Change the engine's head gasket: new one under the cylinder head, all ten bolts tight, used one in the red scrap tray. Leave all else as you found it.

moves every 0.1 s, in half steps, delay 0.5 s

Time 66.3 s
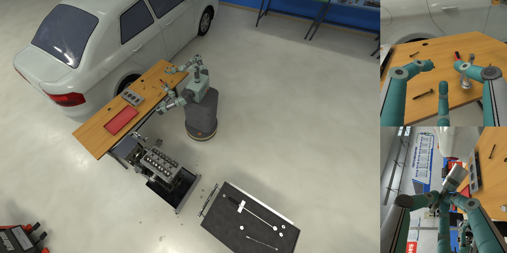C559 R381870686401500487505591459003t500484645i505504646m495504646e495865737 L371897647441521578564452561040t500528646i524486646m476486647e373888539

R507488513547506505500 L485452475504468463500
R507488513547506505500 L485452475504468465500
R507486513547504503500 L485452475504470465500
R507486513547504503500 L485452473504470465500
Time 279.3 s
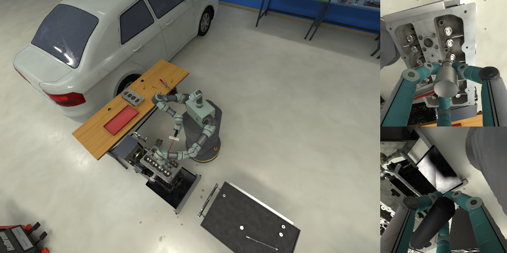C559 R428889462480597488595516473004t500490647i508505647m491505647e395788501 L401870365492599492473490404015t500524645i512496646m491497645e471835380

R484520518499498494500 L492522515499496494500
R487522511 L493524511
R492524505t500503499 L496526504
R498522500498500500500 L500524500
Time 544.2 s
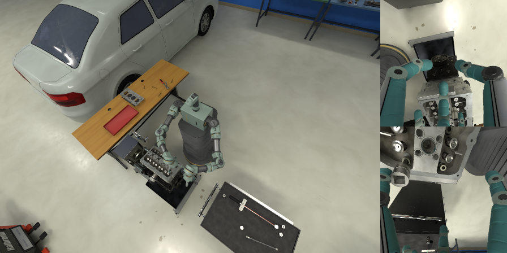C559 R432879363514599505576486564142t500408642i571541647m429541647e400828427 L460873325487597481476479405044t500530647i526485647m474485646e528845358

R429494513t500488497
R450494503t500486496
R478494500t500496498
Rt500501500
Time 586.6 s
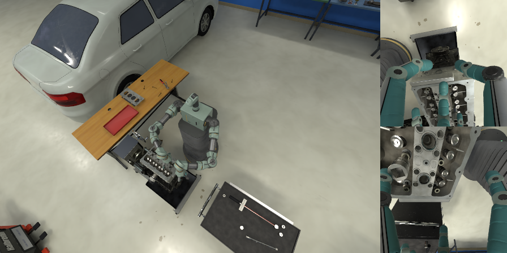C559 R417879374514599505576486564142t500411644i571541647m429541647e383828437 L443873336493598483475482405044t500530646i526485646m474485647e512841359

R448496505t500486495
R497496486t500487494
R542498478t500498499
R561496471t500502501
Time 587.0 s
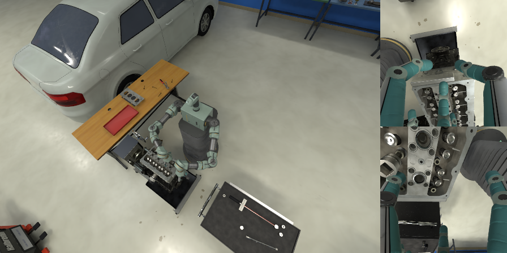C559 R416879378515599505574486565142t500426650i571541647m429541647e379829440 L443873336492598483476482405044t500530646i526485646m474485647e512841359

R562496475
R569498485t500507503
R549500503t500512505
R500500520t500513505
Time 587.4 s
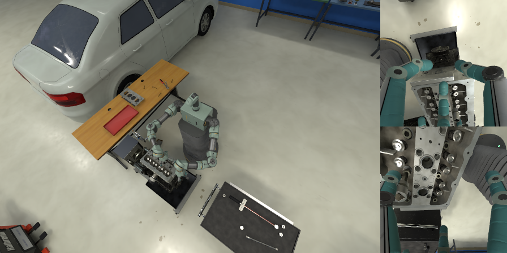C559 R407879380514599505575486564142t500416646i571541647m429541647e376829443 L442873336493598483475482405044t500530646i526485646m474485647e512841359

R457496529t500503501
R439496535t500499500
R437498531t500496499
R428498522t500489496
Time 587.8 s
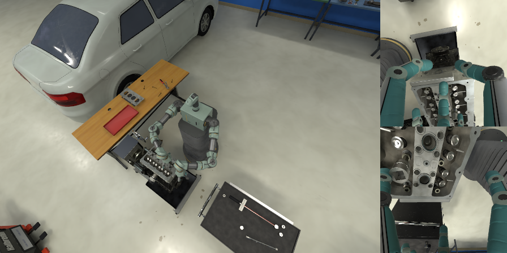C559 R416879374514599505576486564142t500410643i571541647m429541647e383828437 L443873336493598483475482405044t500530646i526485646m474485647e512841359

R446498504t500483494
R493498487t500481493
R542498476t500496498
R563496471t500502501
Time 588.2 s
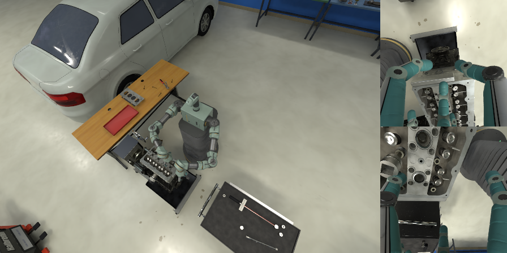C559 R415879378515599505574486566140t500429651i571541647m429541647e378829441 L444873336492598483476482405044t500530646i526485646m474485647e512841359

R564496477t500504502
R567498487t500508504
R545500503t500513505
R498500518t500512505
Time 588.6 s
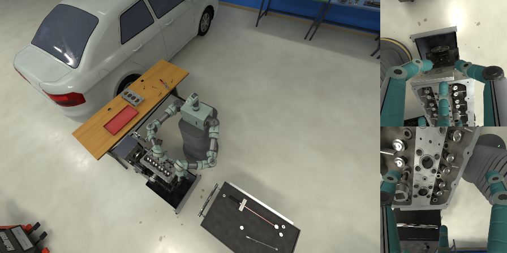C559 R407879380514599505575486564142t500415645i571541647m429541647e376829443 L442873337493598483475482405044t500530646i526485646m474485647e511841359

R457498529t500502501
R439498535t500498499
R439496531t500496498
R430496521t500490496
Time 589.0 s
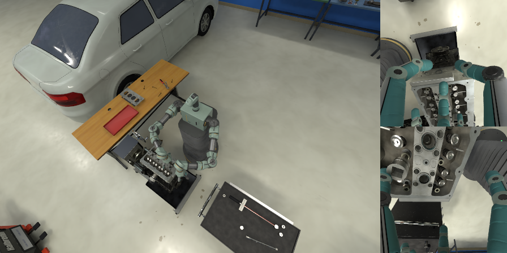C559 R418879374514599505575486564142t500415646i571541647m429541647e384828436 L443873336493598483475482405044t500530646i526485646m474485647e512841359

R437494511t500485495
R460496502t500484495
Rt500498499
Rt500502501
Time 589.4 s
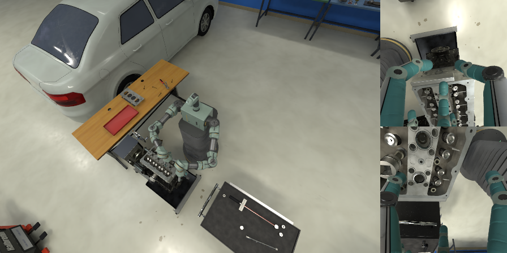C559 R415879379515599505574486565141t500428650i571541647m429541647e378829441 L444873336492598483476482405044t500530646i526485646m474485647e512841359

hold
Rt500502501
hold
R502498500
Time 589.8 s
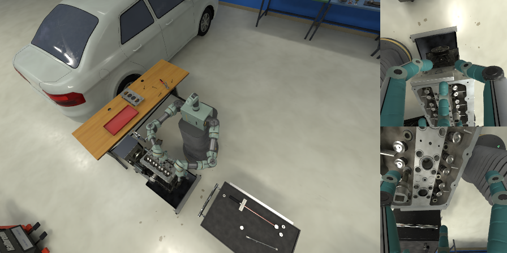C559 R405879380514599505575486564142t500414645i571541647m429541647e374829444 L442873336493598483475482405044t500530646i526485646m474485647e512841359

R519500492
R541500484
R556500476
R559498472
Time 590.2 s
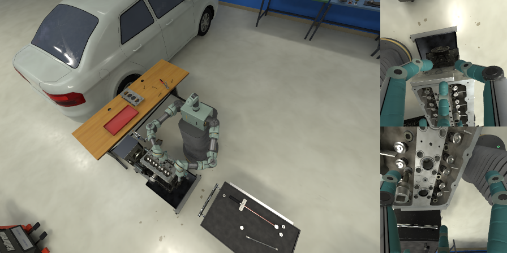C559 R406878380514599505575486564142t500417647i571541647m429541647e374829444 L443873336492598483475482405044t500530646i526485646m474485647e512841359

R562498479
R561500490t500508503
R527500509t500512505
R480498524t500510504
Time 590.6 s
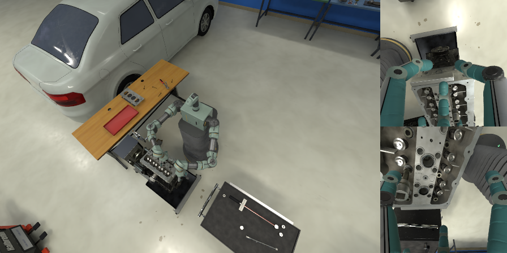C559 R409879378514599505575486564142t500417647i571541647m429541647e378829441 L443873336493598483475482405044t500530646i526485646m474485647e512841359

R447496534t500501501
R437496537t500498499
R430496527t500493497
R429496515t500486495
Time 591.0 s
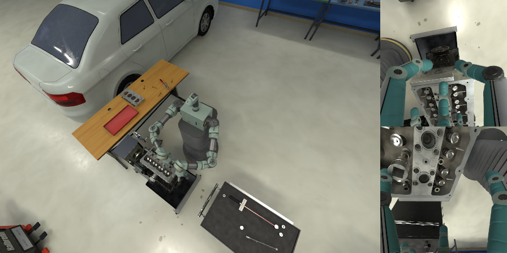C559 R419879374514599505575486564142t500416646i571541647m429541647e383828436 L443873336493598483475482405044t500530646i526485646m474485647e512841359

R467498493t500481494
R520500482t500492497
R558498474t500501500
R564496473
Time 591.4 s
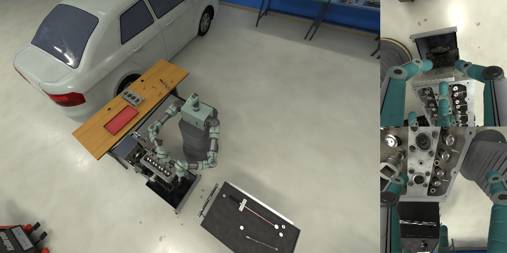C559 R414879379515599505574486566139t500432651i571541647m429541647e376829442 L444873336492598483476482405044t500530646i526485646m474485647e512841359

R564496479
R561498492t500509504
R525498511t500513506
R479498526t500510504
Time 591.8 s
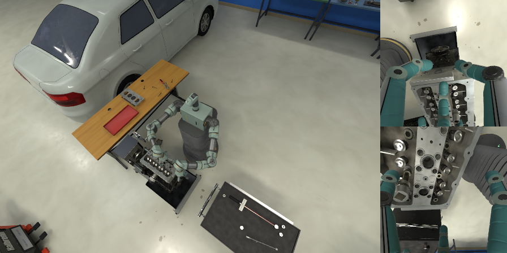C559 R407879379515599505575485564142t500415645i571541647m429541647e376829442 L442873336493598483475482405044t500530646i526485646m474485647e511841359

R445496534t500501501
R439496535t500498499
R430498527t500492497
R429498513t500485495
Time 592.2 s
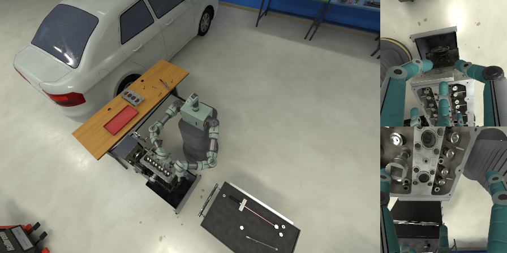C559 R418879374514599505575486564142t500413644i571541647m429541647e383828437 L443873336493598483475482405044t500530646i526485646m474485647e512841359

R467498493t500480494
R520498480t500492497
R558496474t500501500
R564496473
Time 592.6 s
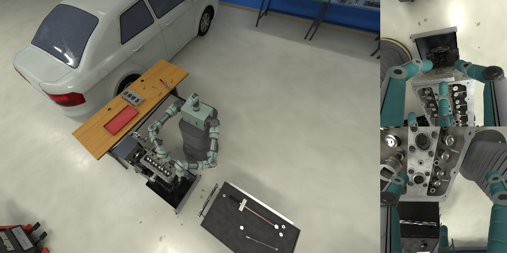C559 R415878379515599505574486566140t500430651i571541647m429541647e378829440 L444873336492598483476482405044t500530646i526485646m474485647e512841359

R562498481t500503501
R559498492t500508504
R523500512t500512505
R478498524
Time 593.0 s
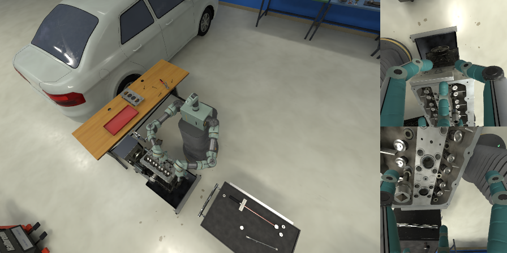C559 R407879379515599505575485564142t500414645i571541647m429541647e376829442 L442873336493598483475482405044t500530646i526485646m474485647e511841359

R445496534t500501500
R439496535
R430496527t500494498
R431496515t500487496
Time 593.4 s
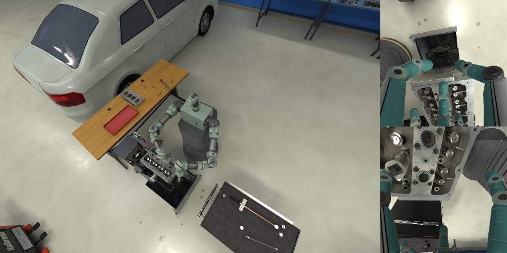C559 R419879374514599505575486564142t500416646i571541647m429541647e383828436 L443873336492598483475482405044t500530646i526485646m474485647e512841359

R467498495t500482494
R522500482t500494498
R558498474t500501500
R563496471
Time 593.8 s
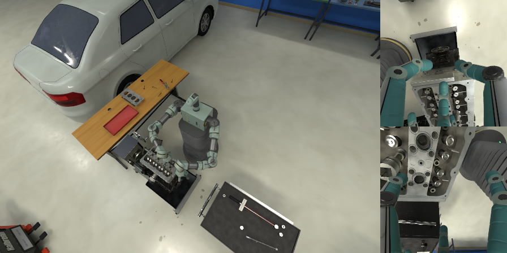C559 R415878378515599505574486566141t500429650i571541647m429541647e378828440 L444873336492598483476482405044t500530646i526485646m474485647e512841359

R562496481
R560500494t500508504
R523500512t500511505
R476498525t500508504
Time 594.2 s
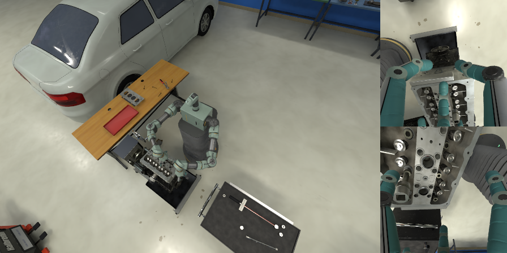C559 R407879379515599505575486564142t500415645i571541647m429541647e376829442 L442873336493598483475482405044t500530646i526485646m474485647e511841359

R445496532t500501500
R439496535t500498499
R430496527
R429496515t500486495
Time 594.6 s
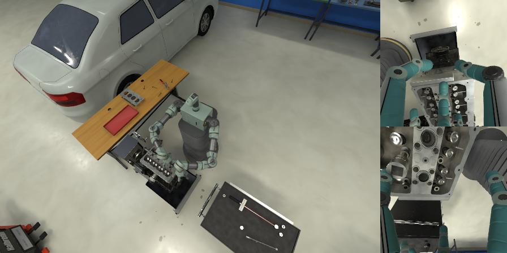C559 R419879375514599505575486564142t500416646i571541647m429541647e383828437 L443873336492598483475482405044t500530646i526485646m474485647e512841359

R465498494t500481493
R520500480t500492497
R557498472t500500501
R566494473t500503502
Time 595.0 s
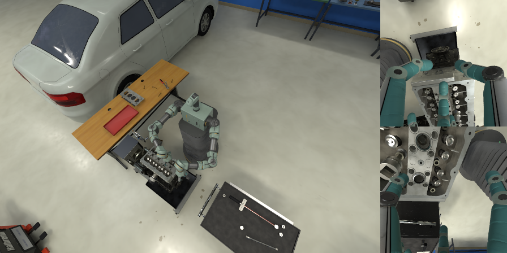C559 R415878379515599505574486566140t500430650i571541647m429541647e378828440 L444873336492598483476482405044t500530646i526485646m474485647e512841359

R564496481
R560500494t500510504
R523500512t500513505
R476498525
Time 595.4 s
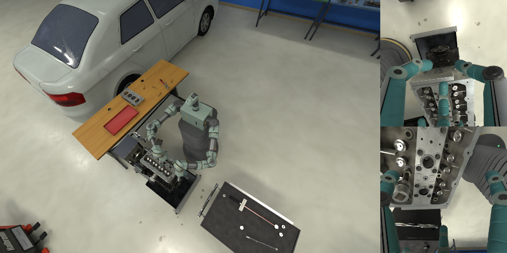C559 R407878379515599505575485564142t500415645i571541647m429541647e376828442 L442873336493598483475482405044t500530646i526485646m474485647e511841359

R445496534t500501500
R439496535t500498499
R431496529t500492498
R427496518t500485496
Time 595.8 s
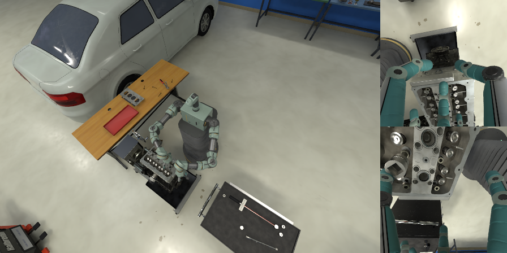C559 R419879374514599505575486564142t500417646i571541647m429541647e383828436 L443873336492598483475482405044t500530646i526485646m474485647e512841359

R442498506t500481494
Rt500493497
Rt500501500
hold
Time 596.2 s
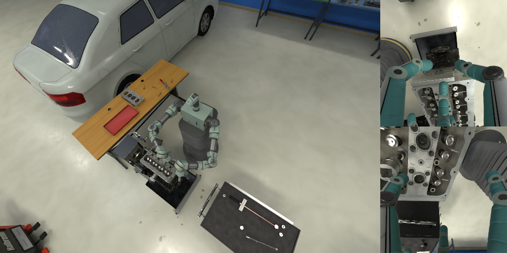C559 R415878379515599505574486566140t500430650i571541647m429541647e378828440 L444873336492598483476482405044t500530646i526485646m474485647e512841359

hold
hold
R498498502t500501500
R512498497
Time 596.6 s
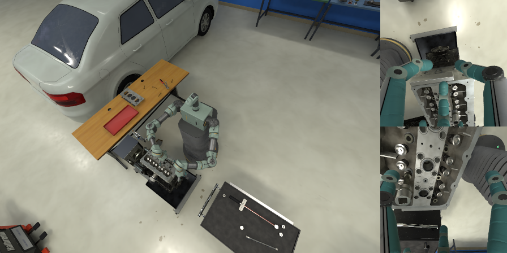C559 R404878381515599505575486564142t500414645i571541647m429541647e374828444 L442873336493598483475482405044t500530646i526485646m474485647e511841359

R535500486
R554500478
R559498472
R560498476
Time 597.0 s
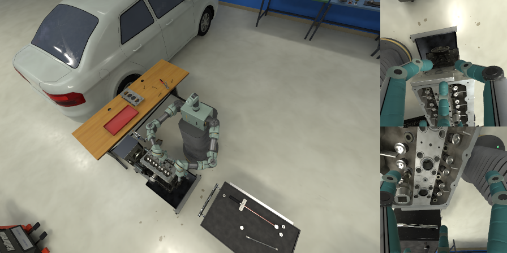C559 R405878381514599505575486564142t500417646i571541647m429541647e374828444 L443873336492598483475482405044t500530646i526485646m474485647e512841359

R567500485t500505502
R548500501t500509505
R502500518t500511505
R459496528t500503501
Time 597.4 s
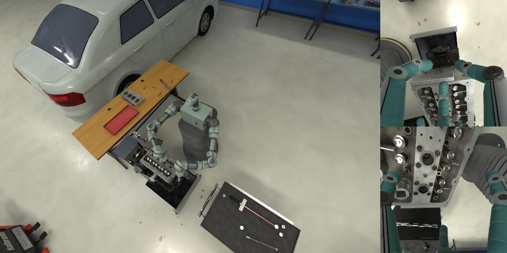C559 R409878378514599505575486564142t500418646i571541647m429541647e377828441 L443873336493598483475482405044t500530646i526485646m474485647e512841359

R439496535t500499499
R435496533
R428496524t500491497
R444496506t500484495
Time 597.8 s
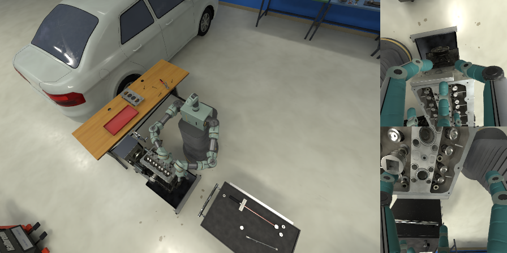C559 R419879375514599505575486564142t500417646i571541647m429541647e383828437 L443873336493598483475482405044t500530646i526485646m474485647e512841359

R497498486t500487495
R542498476t500498499
R563496471t500502501
R564496477
